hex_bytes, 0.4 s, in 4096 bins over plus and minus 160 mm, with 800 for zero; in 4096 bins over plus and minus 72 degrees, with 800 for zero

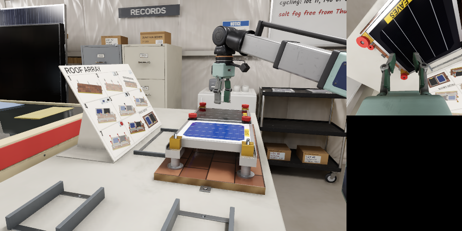R 187 142 908, 0 100 0, -76 0 -64, 44. Base. Camera 1157, 0 22 98, 100 0 0

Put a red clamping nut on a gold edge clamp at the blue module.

5535D981B7FF8013328BC800800800
